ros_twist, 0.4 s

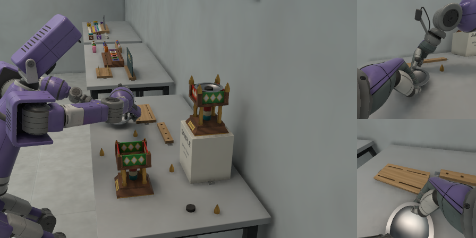R 628 201 36, -14 59 -80, 93 -21 -31, 0, tips 16 35 124, 16 54 125, 6 43 68, -10 40 60. L 529 229 35, 14 -59 -80, -93 21 -31, 0, tips 15 -38 124, 16 -59 125, 7 -43 72, -10 -40 64. Base. Camera -187 -1465 833, 52 76 -40, 83 -56 2

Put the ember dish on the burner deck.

right_twist: {linear: {x: -0.040, y: -0.092, z: 0.134}, angular: {x: 0.00, y: 0.01, z: 0.04}}
right_gripper: {position: 0.000}
right_thumb: {thumb_x: 0.001, thumb_y: -0.001, thumb_z: 0.001}
right_index: {index_x: 0.002, index_y: -0.002, index_z: 0.001}
right_middle: {middle_x: 0.000, middle_y: 0.000, middle_z: -0.007}
right_ring: {ring_x: 0.000, ring_y: 0.005, ring_z: -0.007}
left_twist: {linear: {x: -0.040, y: -0.096, z: 0.133}, angular: {x: 0.01, y: 0.01, z: 0.02}}
left_gripper: {position: 0.000}
left_thumb: {thumb_x: 0.001, thumb_y: 0.000, thumb_z: 0.000}
left_index: {index_x: 0.001, index_y: -0.004, index_z: 0.002}
left_middle: {middle_x: 0.000, middle_y: 0.000, middle_z: -0.007}
left_ring: {ring_x: 0.000, ring_y: 0.000, ring_z: -0.007}
cmd_vel: {linear: {x: 0.000, y: 0.000}, angular: {z: 0.000}}
